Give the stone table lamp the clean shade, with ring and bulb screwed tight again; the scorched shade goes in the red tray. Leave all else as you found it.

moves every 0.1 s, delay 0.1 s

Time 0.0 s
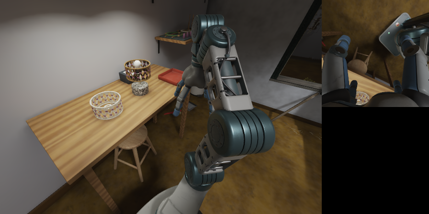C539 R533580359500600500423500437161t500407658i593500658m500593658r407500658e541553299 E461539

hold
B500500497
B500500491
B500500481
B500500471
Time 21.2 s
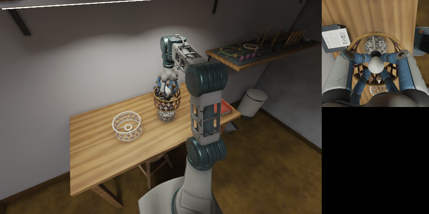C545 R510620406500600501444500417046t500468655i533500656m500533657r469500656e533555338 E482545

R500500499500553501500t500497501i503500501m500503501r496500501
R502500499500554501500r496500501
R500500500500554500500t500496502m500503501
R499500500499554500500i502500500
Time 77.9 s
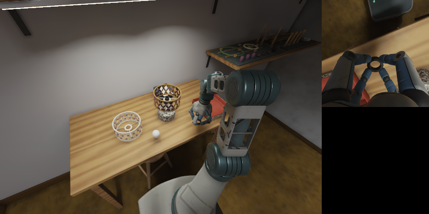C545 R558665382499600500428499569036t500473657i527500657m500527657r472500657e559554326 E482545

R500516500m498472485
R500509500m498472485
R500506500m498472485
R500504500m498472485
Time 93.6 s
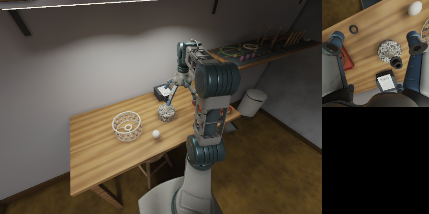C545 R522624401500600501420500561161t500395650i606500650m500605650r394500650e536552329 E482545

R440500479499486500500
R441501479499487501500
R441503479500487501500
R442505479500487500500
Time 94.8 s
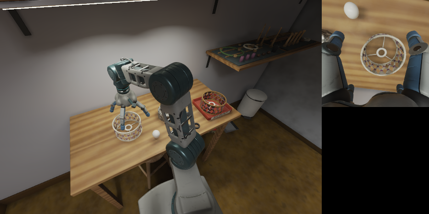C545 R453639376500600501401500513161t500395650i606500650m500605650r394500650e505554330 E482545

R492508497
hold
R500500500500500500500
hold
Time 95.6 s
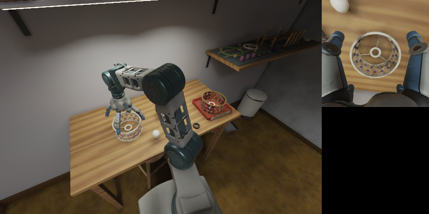C545 R450644375500600501401500512161t500395650i606500650m500605650r394500650e502556331 E482545

R500519500
R500514500
R500510500
hold
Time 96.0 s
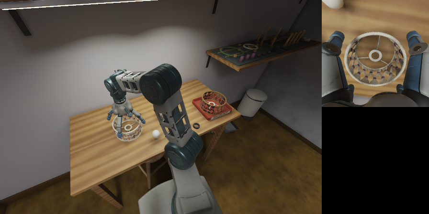C545 R450651375500600500401500512161t500395650i606500650m500605650r394500650e501557333 E482545

R500501500
R500500500
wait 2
Rt500510507i486500507m500487507r514500507
hold
Rt500511506m500487506r513500506
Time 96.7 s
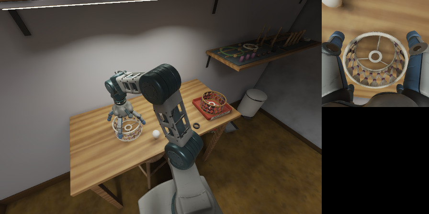C545 R450652375500600501401500512161t500399653i601500653m500601653r399500653e500557333 E482545

Rt500514503i491500503m500490503r509500503
Rt500507501i493500501m500493501r508500501
Rt500501500i497500501m500497501r503500501
Rt500503502i492500503m500491503r508500503
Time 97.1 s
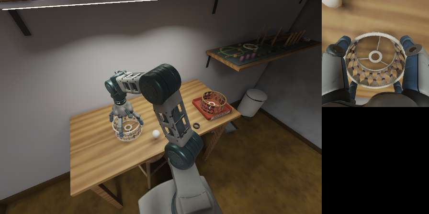C545 R450652375500600501401500512161t500408657i592500657m500591657r409500657e501557333 E482545

Rt500508504i486500505m500486505r513500505
Rt500510504i484500505m500484505r516500505
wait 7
R500495500
R500486500
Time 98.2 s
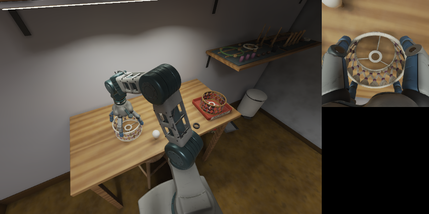C545 R450652374500600501401500512161t500409658i591500657m500591657r409500657e501557332 E482545

R503473501500501500500
R508460504500504500500
R516454508500507500500
R526454513500510500500
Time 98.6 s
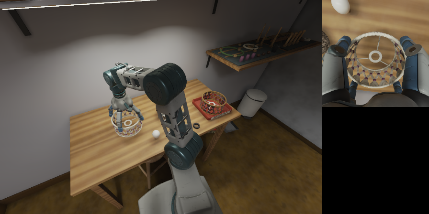C545 R453637376500600501401500517161t500409658i591500657m500591657r409500657e506554329 E482545

R534457517499511500500e524496499
R540462521499511500500
R543466523500512500500
R543467522500512500500
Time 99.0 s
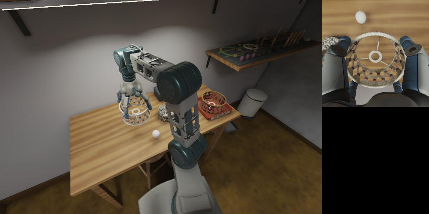C545 R471618386499600501406499535161t500409658i591500657m500591657r409500657e516553329 E482545

R543468522500512500500
R545470524500512499500
R547476525500512499500
R549485525500511500500
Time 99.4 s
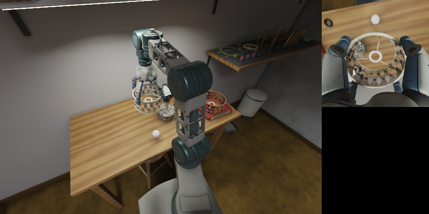C545 R491607396500600500414500551161t500409658i591500657m500591657r409500657e522553331 E482545

R549494525500509500500
R548500525500507500500
R538508520500505500500
R524516512e505502504
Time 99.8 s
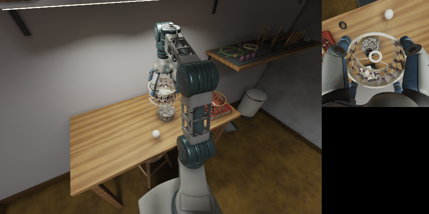C545 R507607404500600500419500558161t500409658i591500657m500591657r409500657e528554336 E482545

R511519505e499500500
R502515502
R500508501
R500503500
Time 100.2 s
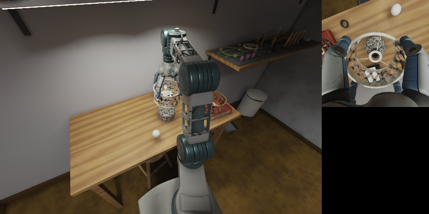C545 R510614406500600500419500559161t500409658i591500657m500591657r409500657e528554336 E482545

hold
hold
hold
hold
R499500500
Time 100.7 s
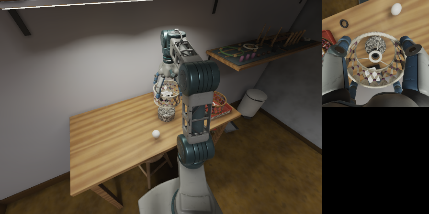C545 R510614406500600500419500559161t500409658i591500657m500591657r409500657e528554336 E482545

R500501500
R500503499
R500505499
R500505500
R500505500
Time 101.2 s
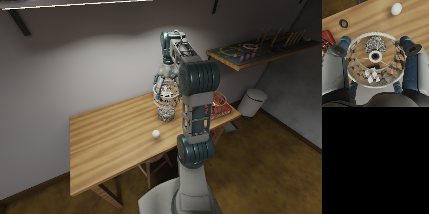C545 R510616406500600500419500559161t500409658i591500657m500591657r409500657e528554336 E482545

R500505500
R500505500
R500505500
R500505500
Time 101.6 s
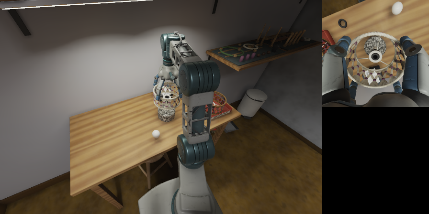C545 R510618406500600500419500559161t500409658i591500657m500591657r409500657e528554336 E482545

R500504500
R500504500
R500505500
R500505500
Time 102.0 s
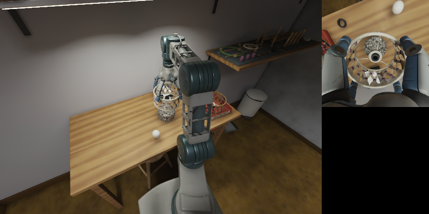C545 R510620406500600500419500559161t500409658i591500657m500591657r409500657e528554336 E482545

R500504500
R500502500
R500502500
R500502499
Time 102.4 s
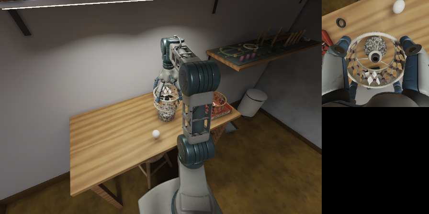C545 R510621406500600500419500559161t500409658i591500657m500591657r409500657e528554336 E482545

R500502499
R500503500
R500500500
hold
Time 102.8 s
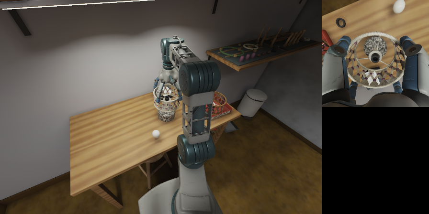C545 R510622406500600501419500559161t500409658i591500657m500591657r409500657e528554336 E482545

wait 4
Rt500506502i489501503m500489503r510501503
Rt500502501i497500501m500497501r503500501
Rt500499500i501500500m500501500r499500500
Rt500497499i503500500m500503500r497500500
Rt500495497i506500498m500506498r494500498
Rt500488493i511500494m500512494r488500494
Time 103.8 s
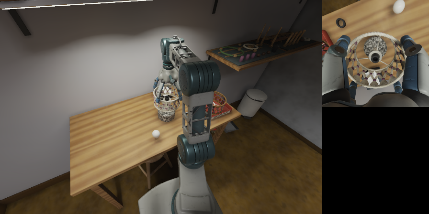C545 R510622406500600500419500559161t500405657i595500657m500594657r406500657e528554336 E482545

Rt500491495i509500495m500509495r491500495
R500499500t500495498i505500497m500506497r494500497
Rm500501499r499500499
hold
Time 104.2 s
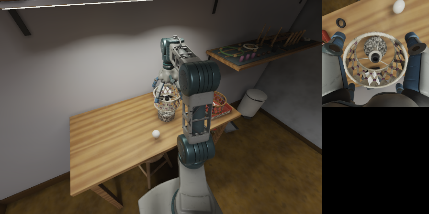C545 R510621406500600500419500559161t500397652i602500652m500603652r397500652e528554336 E482545

R500498500
R500495500
R500491500
R500486500
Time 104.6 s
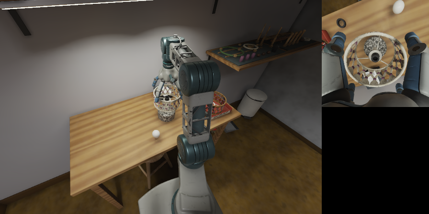C545 R510619406500600500419500559161t500397653i602500652m500602652r398500652e528554336 E482545

R500483500
R500489500
hold
hold
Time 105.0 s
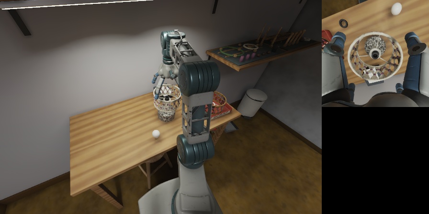C545 R510615406500600500419500559161t500397653i602500652m500602652r398500652e528554336 E482545

R509498496500499500500t500510505i493500504m500494504r506500504
R519496490500497500500t500515505i489500505m500490505r511500505
R533497483500495500500t500515504i489500505m500489505r511500505
R544500479500493500500t500511501i490500503m500489503r511500503
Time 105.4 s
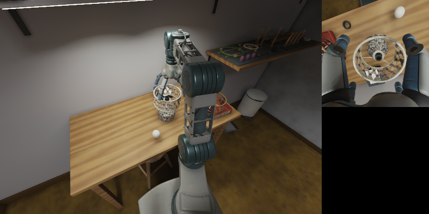C545 R520614401500600501416499554161t500412658i593500657m500593657r407500657e532552331 E482545

R550502476500491500500t500512500i485500501m500487501r514500501
R552503474499490500500t500512500m500487500r513500500
R552504474499489500500t500512500i489500500m500488500r512500500
R551507475500489499500t500512500i489500500m500488500r512500500
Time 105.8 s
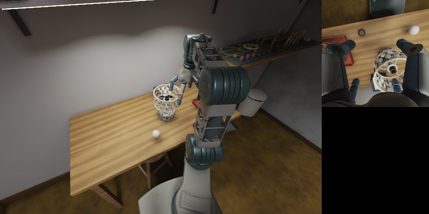C545 R539615392499600500409499542136t500425658i579500658m500580657r421500657e543550319 E482545

R547515476500489499500t500512500i488500500m500488500r512500500
R541526479499488500500t500512500i489500500m500488500r512500500
R529540486499488500500t500512500i489500500m500488500r512500500
R517551493500489499500t500512500i489500500m500488500r512500500
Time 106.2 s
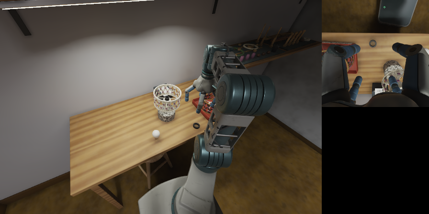C545 R556626383499600500403499526108t500439658i567500658m500566657r434500658e550550313 E482545

R506556497500490499500t500512500i489500500m500488500r512500500
R502556499500491499500t500512500i489500500m500488500r512500500
R500550500501492500500t500512500i488500500m500488500r512500500
R499542500501493500500t500511500i488500500m500488500r512500500
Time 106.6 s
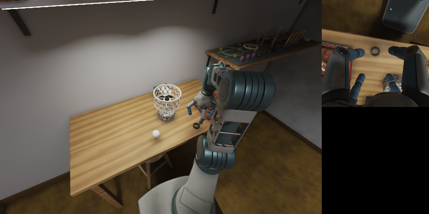C545 R559649382500600500401500512080t500454658i554500658m500553658r448500658e552551319 E482545

R499531500t500506500i488500500m500488500r512500500
R499521501500498499500t500504500i488500500m500489500r510500500
R499510500t500504499i495500499m500496499r505500499
R500503500501499500500t500501500i495500500m500496500r504500500
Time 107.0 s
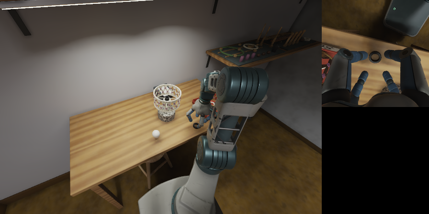C545 R558659382500600500400500508060t500462657i542500657m500541657r460500657e553552324 E482545

Rt500503499i496500499m500496499r504500499
Rt500505499i491500498m500491498r509500498
Rt500499500i498500500m500499500r501500500
R499505500
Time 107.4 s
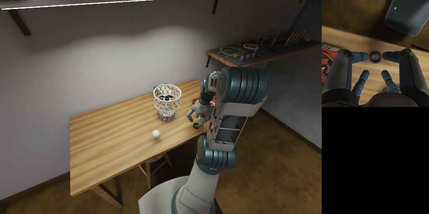C545 R559659383500600501400500507053t500464657i536500657m500536656r465500656e553552324 E482545

R500514500r496500501
R500521500
R500522500
R500518500i501500500
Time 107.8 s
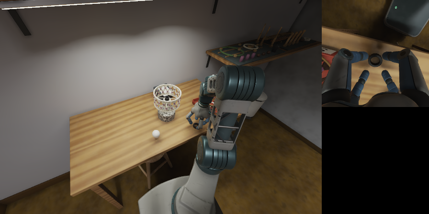C545 R558667383500600500400500507058t500462657i538500657m500538657r462500657e553553329 E482545

R500513500
R500508500
hold
hold
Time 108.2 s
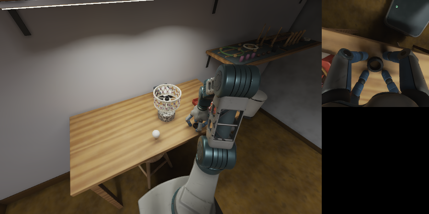C545 R559670383500600500400500507058t500462657i538500657m500538657r462500657e553554332 E482545

Rt500505500i495500500m500495500r505500500
Rt500511500i489500500m500489500r511500500
R500501500500500500500t500511500m500489500r511500500
Rt500502500i498500500m500499500r501500500
Rt500509497i486500495m500486495r514500495
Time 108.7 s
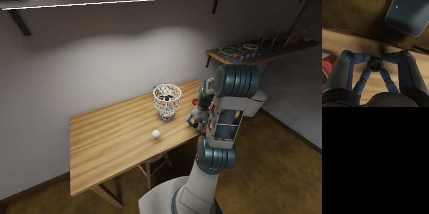C545 R559670383500600500400500507041t500471657i530500657m500530657r470500657e553554332 E482545

Rt500517492i475500488m500474487r526500487
Rt500523488i466500481m500465481r534500481
Rt500521489i468500482m500467482
Rt500520490
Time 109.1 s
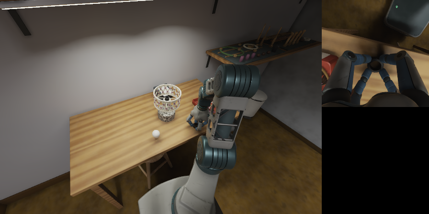C545 R559671383500600500400500507036t500473656i527500656m500528656r473500656e553554332 E482545

hold
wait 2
R500498500
R500489500500499500500
R500477500500497500500
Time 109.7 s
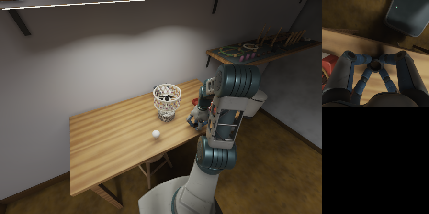C545 R559667382500600500400500506036t500473656i527500656m500528656r473500656e553553330 E482545

R500462500500491500500
R500449500500485500500
R499441500500480500500
R497438501499477500500
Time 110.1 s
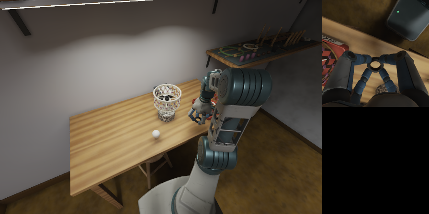C545 R558649382500600501401500487036t500473656i527500656m500528656r473500656e553551318 E482545

R492438504499475500500
R485441508499473500500
R473448513499472500500
R462457519499472500500
